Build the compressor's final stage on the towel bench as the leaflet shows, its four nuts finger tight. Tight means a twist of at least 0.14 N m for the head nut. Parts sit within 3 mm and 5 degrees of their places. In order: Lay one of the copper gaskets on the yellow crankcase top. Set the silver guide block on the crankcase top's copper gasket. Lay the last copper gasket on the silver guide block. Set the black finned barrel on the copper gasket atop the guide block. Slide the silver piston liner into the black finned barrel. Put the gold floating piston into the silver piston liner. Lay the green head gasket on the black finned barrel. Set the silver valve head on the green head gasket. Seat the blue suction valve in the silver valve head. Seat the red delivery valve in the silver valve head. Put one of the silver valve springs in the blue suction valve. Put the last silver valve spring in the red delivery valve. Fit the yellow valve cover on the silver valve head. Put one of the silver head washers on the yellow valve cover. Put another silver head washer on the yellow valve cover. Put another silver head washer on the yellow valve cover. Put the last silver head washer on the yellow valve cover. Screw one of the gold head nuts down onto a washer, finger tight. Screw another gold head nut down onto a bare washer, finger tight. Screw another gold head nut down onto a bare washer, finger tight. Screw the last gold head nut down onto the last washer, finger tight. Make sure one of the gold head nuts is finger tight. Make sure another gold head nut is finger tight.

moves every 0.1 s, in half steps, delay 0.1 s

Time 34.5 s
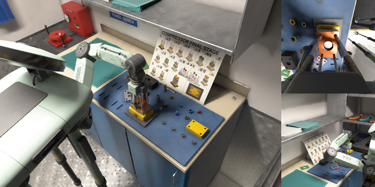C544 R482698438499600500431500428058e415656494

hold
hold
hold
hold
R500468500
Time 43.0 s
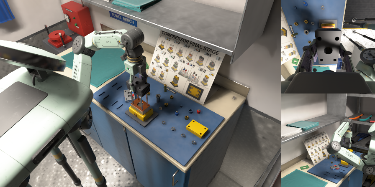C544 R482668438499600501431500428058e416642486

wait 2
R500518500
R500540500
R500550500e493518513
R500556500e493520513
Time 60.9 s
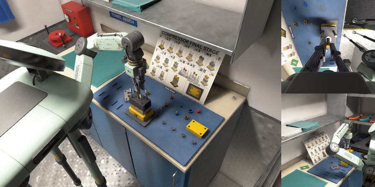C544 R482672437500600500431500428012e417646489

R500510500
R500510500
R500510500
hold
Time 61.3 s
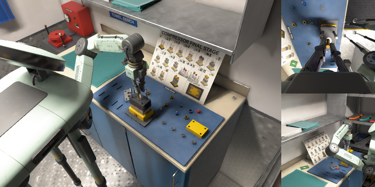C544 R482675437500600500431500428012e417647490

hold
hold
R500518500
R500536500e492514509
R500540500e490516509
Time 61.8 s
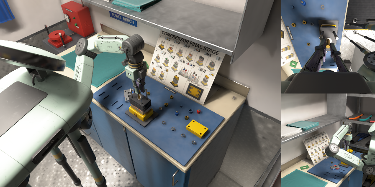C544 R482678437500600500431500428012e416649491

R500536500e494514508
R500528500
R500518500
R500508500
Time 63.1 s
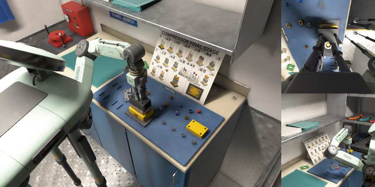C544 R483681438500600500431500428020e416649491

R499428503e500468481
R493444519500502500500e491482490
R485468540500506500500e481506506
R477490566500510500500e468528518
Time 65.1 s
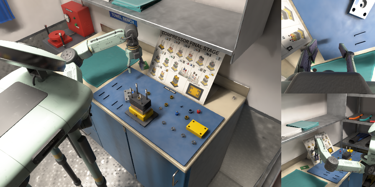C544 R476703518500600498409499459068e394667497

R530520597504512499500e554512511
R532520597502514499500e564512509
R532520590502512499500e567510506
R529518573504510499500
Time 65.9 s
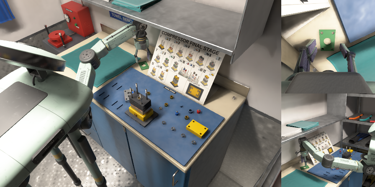C544 R485711549500600499404499472071e414671499

hold
hold
hold
hold
hold
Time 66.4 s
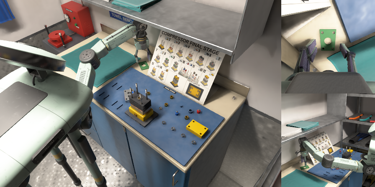C544 R486711549500600500404500472071e413671499

hold
R502498499
hold
R502500499
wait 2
R501528502
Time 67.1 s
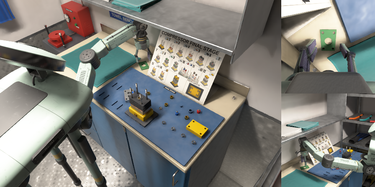C544 R486710549500600500404500472071e414671499

R501552502
R499554503
R500538500
R500520500e494502500
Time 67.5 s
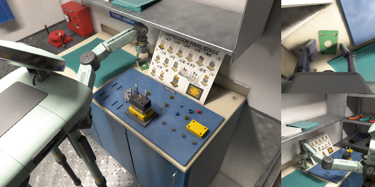C544 R486720549500600500404500472071e412677501

Re497494499
hold
hold
R500498500500500500477
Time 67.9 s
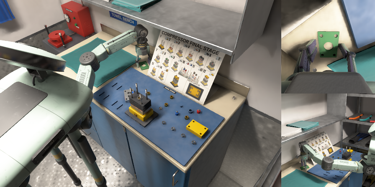C544 R486721549500600500404500472071e412676500

hold
hold
hold
hold
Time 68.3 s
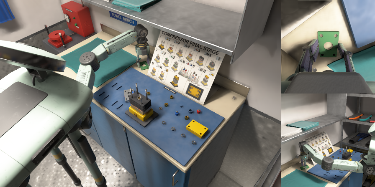C544 R486721549500600500404500472058e412676500

hold
hold
hold
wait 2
R498482494
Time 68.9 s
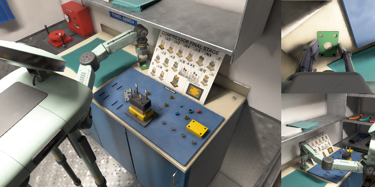C544 R486721549500600500404500472057e412676500

R493464483
R479458460500496500500
R467462435500492500500
R462466418500492500500e431480492
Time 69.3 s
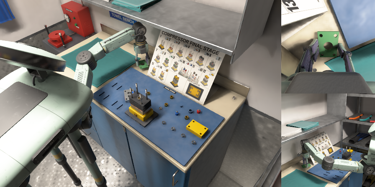C544 R482713541500600501405500469057e404673500

R461468409498492501500e431478488
R464468406496490501500e441480487
R467468408496490501500e450484486
R471466408498490501500e457478484
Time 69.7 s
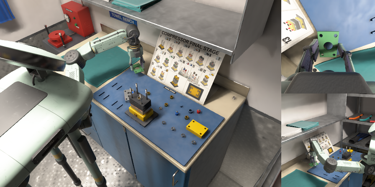C544 R474706521500600501407501463057e390668497

R473462408498490501500e461476483
R477458407498488501500e472474484
R482454409496488501500e480468483
R485448412496490501500e488462483
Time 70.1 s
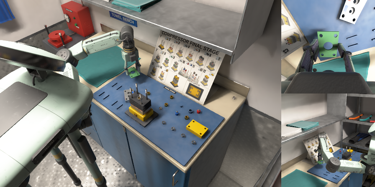C544 R470697500500600501411501455057e383662493

R490440413498490501500e492458482
R495438416498488501500e500456481
R500436420498488501500e508452479
R505432421498490501500e514448477
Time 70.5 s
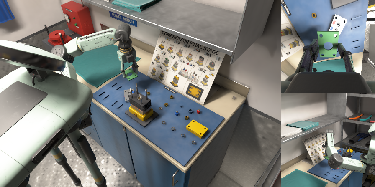C544 R468684482500600501415501448057e383652488

R508432420498488501500e519446475
R514434418497486499500e533460485
R520442416497488499500e547476498
R527454412498486501500e564482505
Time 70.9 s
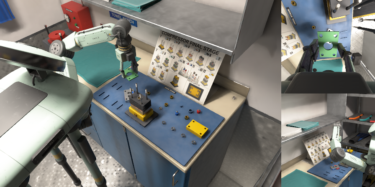C544 R471670464501600501420501440057e390643485

R533466410498484501500e575484504
R537482409498484501500e586496509
R538496413498484501500e583498505
R532506429497486499500e567498500
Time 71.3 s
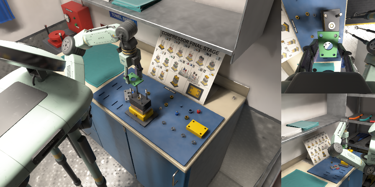C544 R479665445500600501428500431057e407640486

R526508448497490499500e553504502
R514506472e532506503
Re509504501
hold
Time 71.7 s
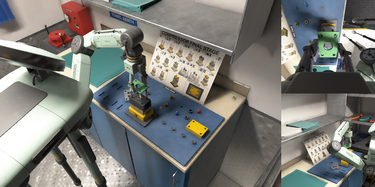C544 R482667438500600500431500428057e415641486

hold
hold
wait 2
R502508499
R502516499
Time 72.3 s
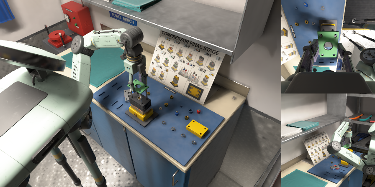C544 R482667438500600500431500428057e415641486

R500518500
R500514500502500499500
R500510500
R500508500
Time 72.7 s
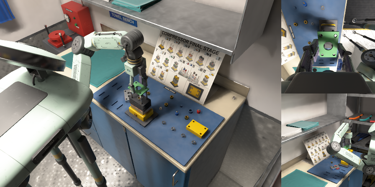C544 R482670438500600501431500428057e414643487

R500506500
hold
hold
hold
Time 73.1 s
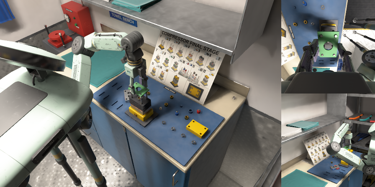C544 R482671438500600501431501428057e414643487

R500516500
R500534500
R501544502
R500548500
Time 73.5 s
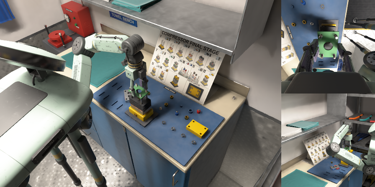C544 R482678438500600501431500428057e414646489

R500544500e494514508
R502536499e495510506
R500524500e497508505
R500516500
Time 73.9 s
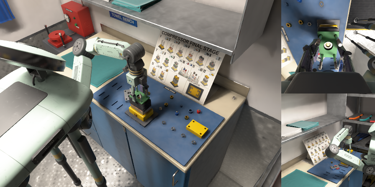C544 R482686438500600501431501428057e413649491

hold
R500502500500500500515
R500500500500500500511
hold
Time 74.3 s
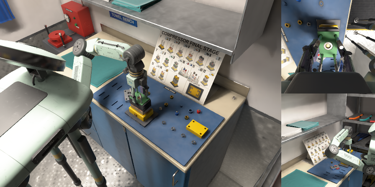C544 R482687438500600500431501428065e413649491

hold
hold
hold
R500470500
R500438500
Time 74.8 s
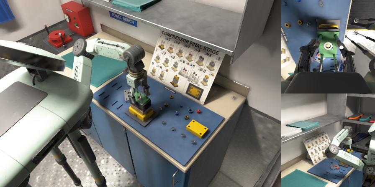C544 R482684438500600501431501428068e414648490

R500422500e504468480
R497426503e502470480
R484442517501508502500e492488494
R471468534501518502500e480514510
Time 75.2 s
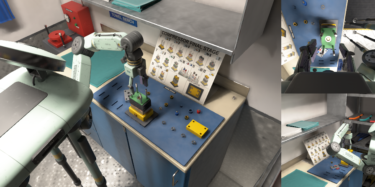C544 R481669439500600501429500430068e413643487

R463498556500526500500e471546528
R461524571500532500505e460562533
R468554573501534502500e443554526
R473574567501534502503e424538513
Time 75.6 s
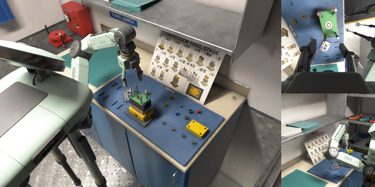C544 R473673453500600500415500447072e404654493

R475584562500534500500e416526501
R478584557500532500500e420518493
R477586555500532500500e429522493
R478584551502532499500e437528494
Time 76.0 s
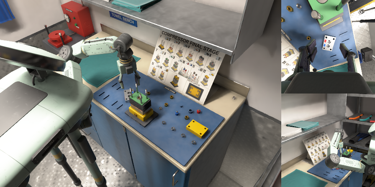C544 R468693466500600499404500470071e387660493

R481566539502524499500e454522493
R486548529500518500500e463508490
R493526517500510500500e477500493
hold
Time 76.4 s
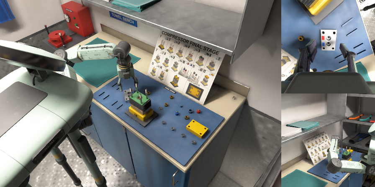C544 R465704473500600500401500484071e379663492

hold
hold
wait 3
R500522500
R499544498
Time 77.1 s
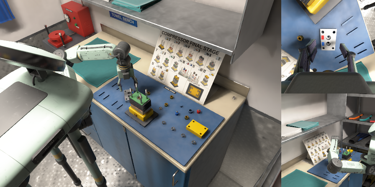C544 R465704473500600500401500484071e379664492

R500548500
R500540500e495516504
R500532500e494510502
R500526500
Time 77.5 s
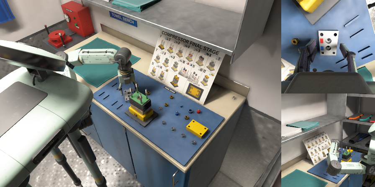C544 R465714473500600500401499484071e378668493

R500514500
hold
hold
R500500500500502500477
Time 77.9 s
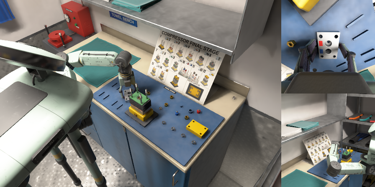C544 R465717473500600500401500484071e378669493

hold
hold
hold
hold
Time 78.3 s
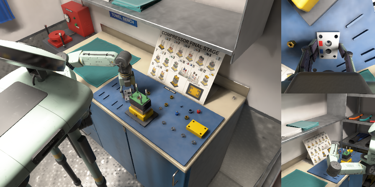C544 R465717473500600500401500485058e378669493

hold
hold
hold
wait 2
R499472498502498499500
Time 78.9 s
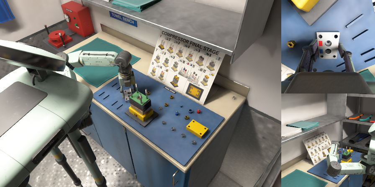C544 R465717473500600500401500485058e378669493

R501440496502496499500
R503416491500490500500e507452487
R504404486498482501500e511438480
R507400481500478500500e512434477
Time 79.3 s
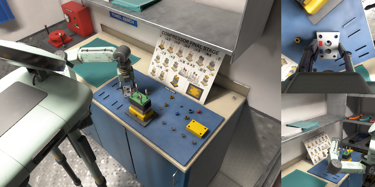C544 R465703471500600500402500479058e379660490

R505400477500476500500e516436476
R507402475500474500500e516436472
R509406474498472501500
R515408466500472500500e537456484
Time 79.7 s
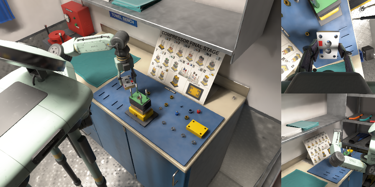C544 R466681466500600500408500461058e383646484

R520416456500470500500e551470497
R530438440500470500500e569482506
R540458427500472500500e587490511
R546482421500474500500e586490507
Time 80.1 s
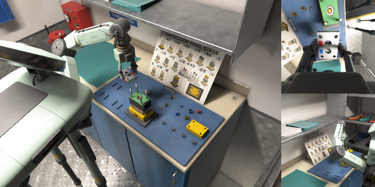C544 R472665455500600501419501441058e398641485

R547500422498476501500e583492503
R538508434498482501500e575502504
R527508454499488498500e556508504
R516506476499492498500e532508503
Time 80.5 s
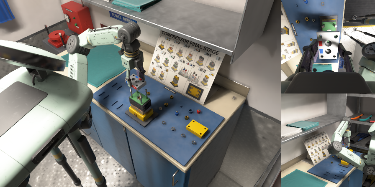C544 R481664439500600501429500429058e414640485

hold
hold
R500498500
hold
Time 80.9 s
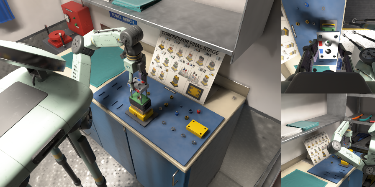C544 R482665438500600500431500427058e415641486

hold
hold
R500508500
R499516498
R500516500
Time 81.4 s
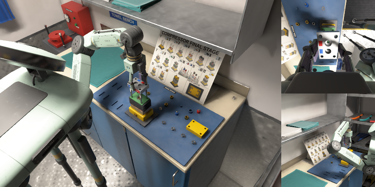C544 R482667437500600500431500427058e415641486

R500512500
R500510500
R500510500
hold
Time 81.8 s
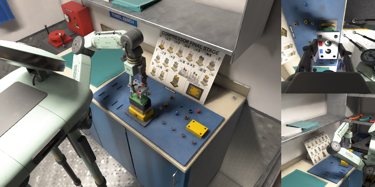C544 R482670438500600500431500428058e415643487

hold
hold
R502520499
R502542499
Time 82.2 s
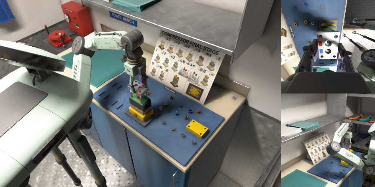C544 R482671438500600501431501428058e415644488

R502554499e495518512
R500554500e493516511
R500540500500500500500e496514508
R500526500e499510504
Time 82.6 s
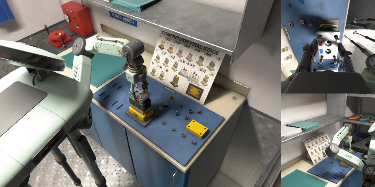C544 R482682438500600500431500428058e414648490

hold
R500502500500500500514
R500500500500500500510
hold
